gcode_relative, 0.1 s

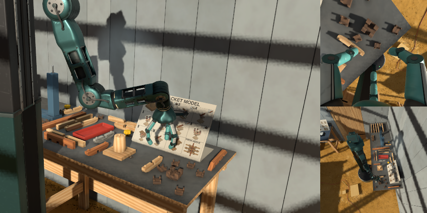R 476 58 185, 1 0 -100, -28 -96 0, 84, tips 0 -51 153, 43 25 152, -43 25 152. Base. Camera 517 -1134 696, -5 96 -29, 100 7 7

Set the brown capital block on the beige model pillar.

G91 G1 X0.1 Y0.0 Z-9.2 A0.0 B0.0 C0.0 S84.1
